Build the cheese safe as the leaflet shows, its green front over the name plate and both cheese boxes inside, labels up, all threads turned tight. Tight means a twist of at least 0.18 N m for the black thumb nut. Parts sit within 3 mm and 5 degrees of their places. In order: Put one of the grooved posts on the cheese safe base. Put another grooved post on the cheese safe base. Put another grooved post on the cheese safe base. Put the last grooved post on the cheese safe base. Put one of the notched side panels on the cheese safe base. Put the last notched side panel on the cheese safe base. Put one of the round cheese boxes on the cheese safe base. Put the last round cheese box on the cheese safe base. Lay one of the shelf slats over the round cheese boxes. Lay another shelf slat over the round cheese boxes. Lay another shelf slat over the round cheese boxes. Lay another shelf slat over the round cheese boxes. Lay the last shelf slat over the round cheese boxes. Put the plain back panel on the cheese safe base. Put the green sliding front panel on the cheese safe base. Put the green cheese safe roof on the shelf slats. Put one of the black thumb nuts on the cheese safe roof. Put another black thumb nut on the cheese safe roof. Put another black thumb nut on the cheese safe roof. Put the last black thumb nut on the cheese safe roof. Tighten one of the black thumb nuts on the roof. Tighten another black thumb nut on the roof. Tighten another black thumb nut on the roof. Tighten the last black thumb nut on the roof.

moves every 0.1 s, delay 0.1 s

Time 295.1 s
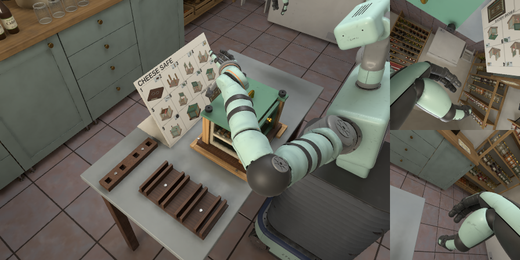C549 R589639547500600500460500591035t513516605i520563605m505562605e674604532 L518631452450489586432444453034t513484604i520438605m506437605e539623333

L506510494476527558500
L505507494477528555500
L502505492477529551500
L500504489476528547500
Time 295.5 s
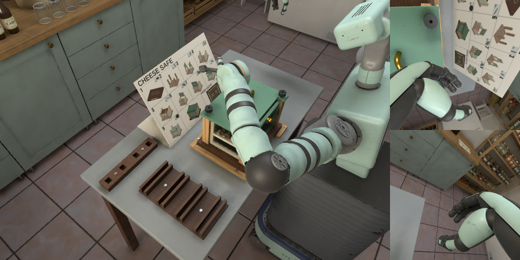C549 R589639547500600500460500591035t513516605i520563605m505562605e674604531 L521639449496501600500400501034t513484604i520438605m506437605e538622334

L497504487476527543500
L495502485475527539500
L494500484475526534500
L493499483475524530500
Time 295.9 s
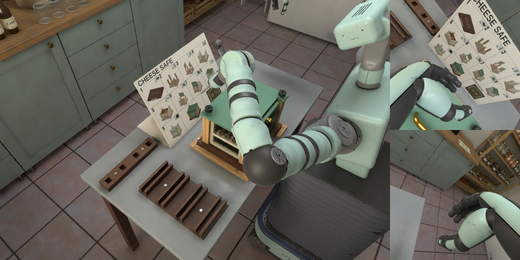C549 R589639547500600500459500591035t513516605i520563605m505562605e674604531 L520643443522544587565427520034t513484604i520438605m506437605e537620337

L493497482476521527500
L494495482477520524500
L494493482477518520500
L495493483478516517500
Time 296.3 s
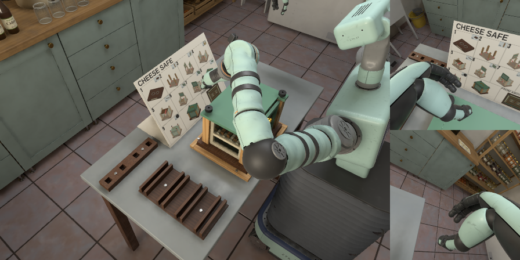C549 R589639547500600500460500591035t513516605i520563605m505562605e674604531 L516644434520581556594467513034t513484604i520438605m506437605e537617339

L496492485480514514500
L496492486483512511500e498497506
L497492487485510509500e497499505
L498493488486509508500e498498505
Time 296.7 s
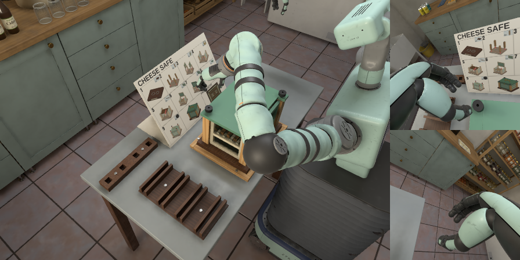C549 R590639547500600500460500591035t513516605i520563605m505562605e674604531 L513641426510596525600490498034t513484604i520438605m506437605e537615341

L499493490488507506500e499497505
L500493492490505505500e499497504
L500494493492504503500e499498503
L500496495494503502500
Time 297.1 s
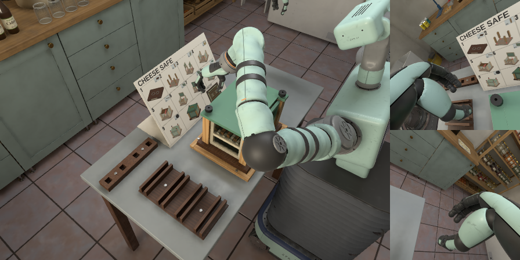C549 R589639547500600500460500591035t513516605i520563605m505562605e674604531 L512639421502600506599499488034t513484604i520438605m506437605e537614342

L500497497497502501500
L501498498499501501500
hold
hold
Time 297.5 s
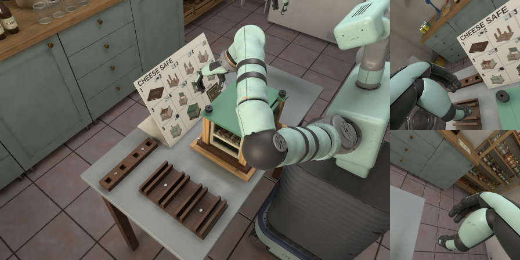C549 R589639547500600500459500591035t513516605i520563605m505562605e674604531 L511638419500600500599500485034t513484604i520438605m506437605e537614343

R501499498 L501498499500499500500
R500501490500499500500 L501499500500495500500
R499503481 L501500500500490500500
R498506470500498500500 L501501501500484500500
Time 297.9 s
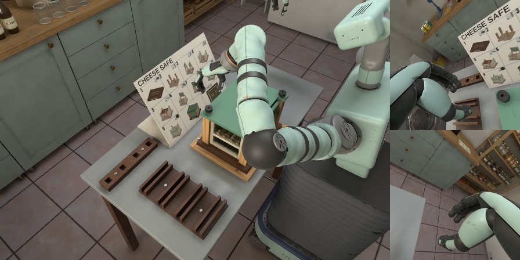C549 R589639545500600500459500591035t513516605i520563605m505562605e674604531 L512638419500600500599500488034t513484604i520438605m506437605e537613343

R497508459499497500500 L501502501500479500500
R496510450499496500500 L501504501500474500500
R495512444499496500500 L501504502500470500500
R495513441499496500500 L501504503500468500500e503479528
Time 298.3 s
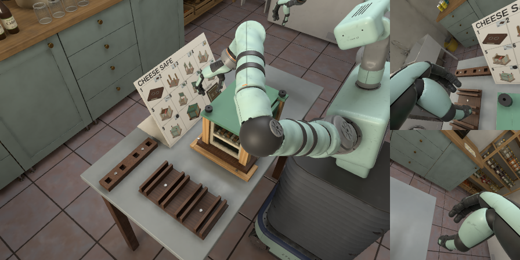C549 R588643528500600500455500589035t513516605i520563605m505562605e670602530 L512640420500600500598499519034t513484604i520438605m506437605e535609350

R495513440499496500500 L501504502499468500500e507476527
R496513440499496500500 L501503501499469501500e507479527
R495512440499496500500 L501503501500469501500e506483527
R495513439499496500500 L501504502500468500500
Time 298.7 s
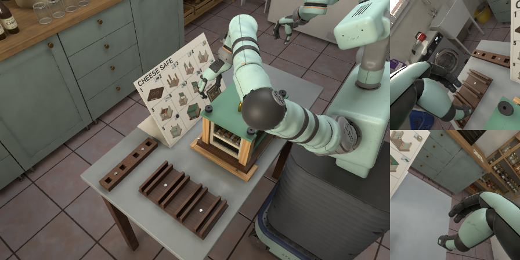C549 R585649502500600501450499587035t513516605i520563605m505562605e658595525 L511642421500600500578500563034t513484604i520438605m506437605e537600361

R495513440499495500500e458488474 L501504502500469500500e503491527
R494513440499495500500 L501504502500469500500
R495513440499496500500 L502503501500469500500
R495512442498496500500 L502504501500469500500e500499522
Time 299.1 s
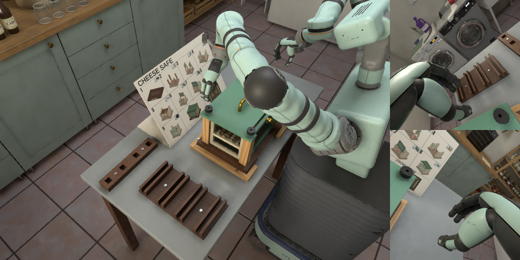C549 R583656476500600501444499583035t513516605i520563605m505562605e639589513 L511645422500600500539500592034t513484604i520438605m506437605e539596372

R495511445498496500500 L501504502500469500500
R497509455499497500500 L501503503500469501500
R498506468499497501500 L501504502500469501500e498502516
R500503483 L502504502500469500500
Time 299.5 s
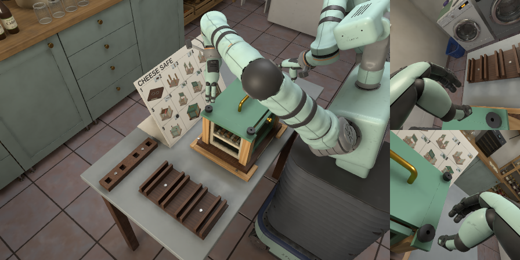C549 R581661453500600501440499580035t513516605i520563605m505562605e624589496 L511647423500600500491500600034t513484604i520438605m506437605e538596380

L503503503500469500500
L502503503500469500500e492510505
R501499500 L501504502500468500500
L501504502500468500500e488514497
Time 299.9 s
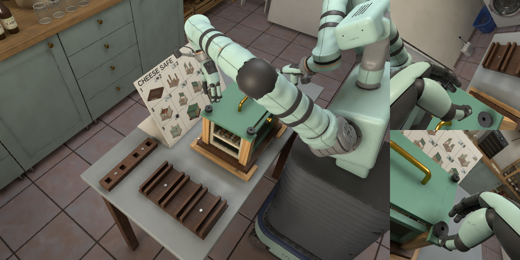C549 R580662449500600500439500579035t513516605i520563605m505562605e621589493 L511649424500600500446500584034t513484604i520438605m506437605e536599383

L502504502500469500500
L502504502500469500500
L502504502501468500500
L502504502501468500500
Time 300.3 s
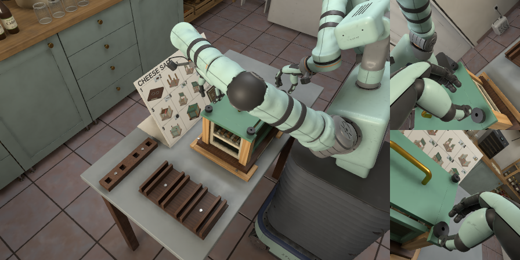C549 R580662449500600500439500579035t513516605i520563605m505562605e621589493 L511652425500600499413500549034t513484604i520438605m506437605e530606378

L502504501500468500500
L502504502500468500500
L502503502500469500500
L502503502501468500500
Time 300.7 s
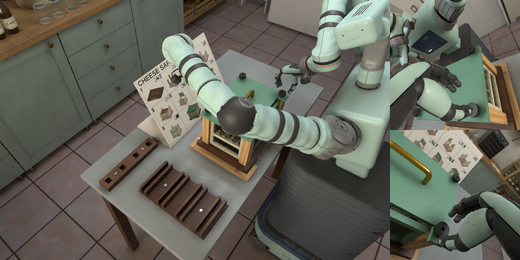C549 R580662449500600500439500579035t513516605i520563605m505562605e621589493 L511654426500600499400500502034t513484604i520438605m506437605e525617368

L502504502501468500500
L502504502500468500500
L502504503500468500500
L502504503501469500500
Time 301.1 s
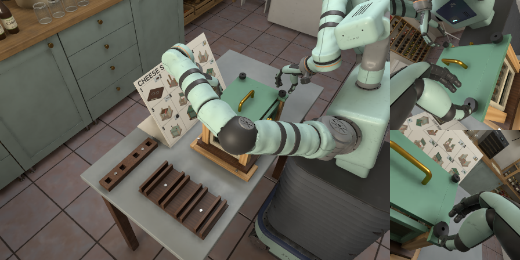C549 R580662449500600500439500579035t513516605i520563605m505562605e621589493 L511656427500600499411500455034t513484604i520438605m506437605e526621357

L502504502501469501500
L502504502500468501500
L501503502500468501500
L501503503501468501500
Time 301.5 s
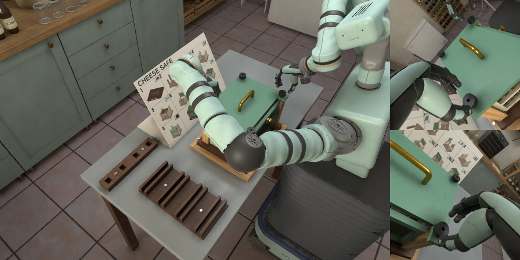C549 R580662449500600500439500579035t513516605i520563605m505562605e621589493 L511659428500600499442500418034t513484604i520438605m506437605e529624347

L502504503501469500500
L502504502500470500500
L502503502500471501500
L502502502501476501500
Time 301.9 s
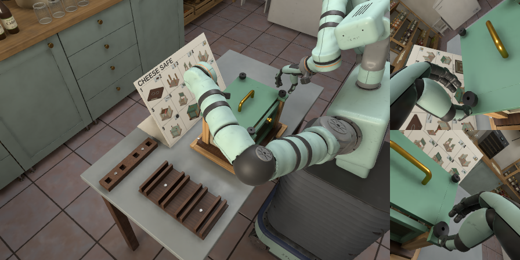C549 R580662449500600500439500579035t513516605i520563605m505562605e621589493 L511661429501600500480500402034t513484604i520438605m506437605e533624339

L502501502501483500500
L502500501500491500500
hold
L501498500
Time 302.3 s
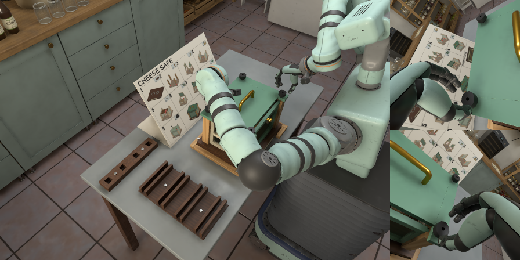C549 R580662449500600500439500579035t513516605i520563605m505562605e621589493 L511662429500600500513500401034t513484604i520438605m506437605e535624337

hold
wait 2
R502498501 L502499501
hold
hold
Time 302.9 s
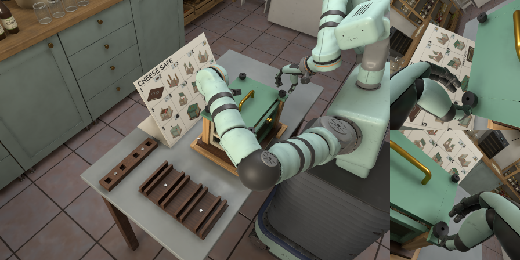C549 R580662449500600500439500579035t513516605i520563605m505562605e621589494 L511662430500600500513500401034t513484604i520438605m506437605e535624337

hold
R501506500t500501500i500499500 L502505500m500501500
R501514501500501499500 L503512501
R501515501 L502514501
R501511500500500500500 L501511501
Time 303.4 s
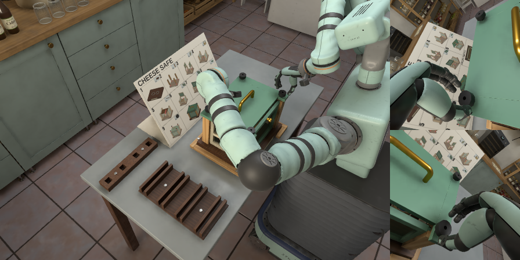C549 R580666449500600500439500579034t513516605i520562605m505562605e619590493 L512665430500600500513500401033t513484604i520438605m506438605e535625337

R502506500 L502505500
hold
hold
hold
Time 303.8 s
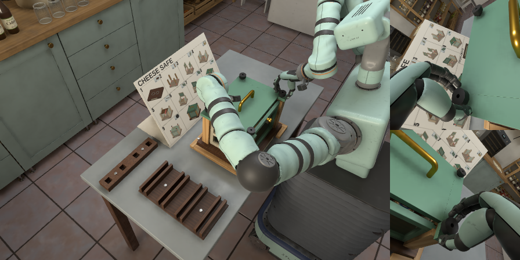C549 R580669449500600500439500579033t513516605i520562605m505562605e617592493 L512669430500600500513500401033t513484604i520438605m506438605e535626337

hold
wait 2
R501499500 L501498501
hold
L501499500
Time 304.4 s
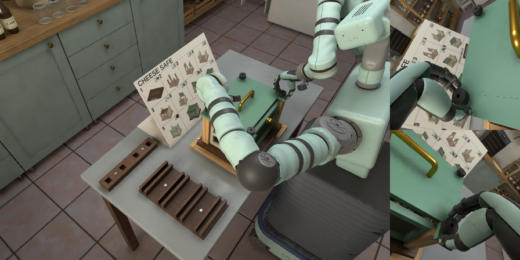C549 R580669449500600500439500579033t513516605i520562605m505562605e617592493 L512669430500600500513500401033t513484604i520438605m506438605e535626337

hold
hold
R501499501500501500500t500506500i500494500m500495500 L502499500500501500500t500495500i500505500m500505500
R501499501500502500500t500510500i500490500m500490500 L502499500500502500500t500489500i500510500
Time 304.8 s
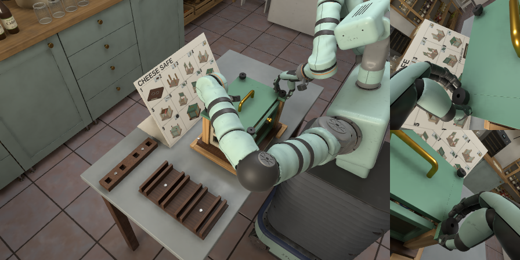C549 R580669449500600500439500579033t513516605i520562605m505562605e617592493 L511669430500600500513500401033t513484604i520438605m506438605e535626337

R502499500500503500500t500505500i500498500m500498500 L502499500500503500500m500506500
R502499500500503500500t499500500i500499500m500499500 L502499500500503500500t500496500i500504500m500506500
R501499500500502500500t500505499i499496499m500498499 L501499500500503501500t500498499i499501499m500502499
R501499500500506500500t501511497i499492498m500494498 L501499500500506500500t500492498i499504499m499504498e499497504
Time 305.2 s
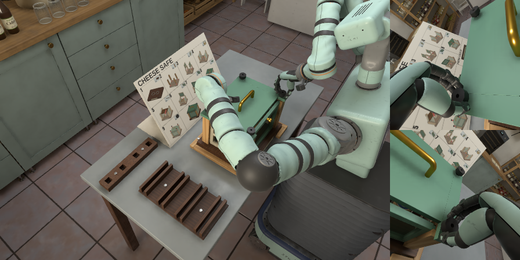C549 R580669449501600500442500582024t513521605i520558606m505558605e617592492 L512669430500600500509500400021t513478605i521444606m506443606e534626337

R501499500500525500500t502516495i499491497m500492497 L501499500499524500500t501485495i499506498m499506497
R501499500500544500500i499492498 L501498500499544500500t501484495i499508498m499507497
R500499500501553500500t502515496i498491498 L500499500500553500500
R501498500501554500500t503515496 L500498501501555500500t500486496m500508497
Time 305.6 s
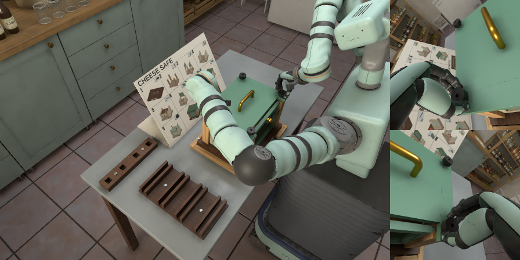C549 R580669449501600499476501597020t512523604i521556605m506556605e613593487 L512669430500600499473499404019t514476604i520445605m505444605e532625342

R502498500501554501500 L502498502500556500500t499486496i499508498
R501499501501554501500 L502499502499555500500
R501499501500554500500 L502498502499555500500e489493550
R502499500500554500500 L502498501499555500500
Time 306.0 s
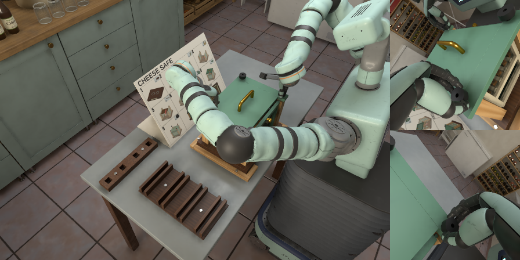C549 R580669449500600500556500583020t511523604i520556606m506556605e607599483 L511670430500600500410500456019t514476604i520445605m505444605e524626359

R502499501500554500500 L502499501499555500500
R502499501500554500500 L503499502499555501500
R502499501500554500500 L503498502499555501500
R502499501500554501500t505515495 L503498501499555501500
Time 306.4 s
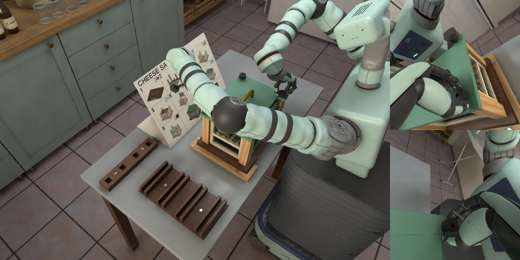C549 R580669449501600501599499515020t511523604i520556606m506556605e603610496 L511670430500600501407500537019t514476604i521445605m505444605e523620377

R502499501500554501500 L502498500499555501500
R502499501499555501500 L502498500499555501500
R502499500499555501500 L502498500499555501500t498486496
R502499500500555501500 L502498500500555501500
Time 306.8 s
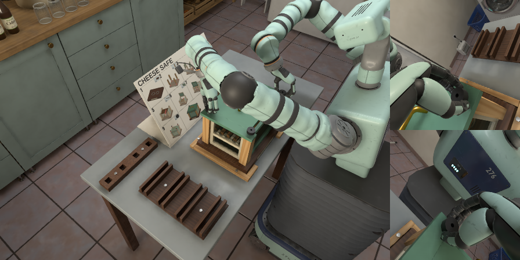C549 R580670450501600501578500437020t513523604i520556606m506556604e609618514 L511670430501600500465500594019t514476604i521445605m505444605e529609387

R502499500500555501500 L502498499500555501500
R502499500499554501500 L502498499500555501500
R502499500500554501500e539472510 L501498499500556501500
R502499500500551501500 L501498500500552501500
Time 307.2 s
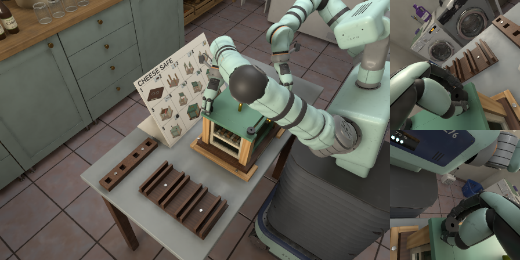C549 R580670450501600501505501400020t513523604i520556606m506556604e623615526 L512670430501600500545500589019t513476604i520445605m505444605e533603382

R502498499499531502500 L501498500501531501500
R502498500499510502500 L501498500501511500500
Rt502513497i499492497m499495499
Rt502510498i499493498m499496500
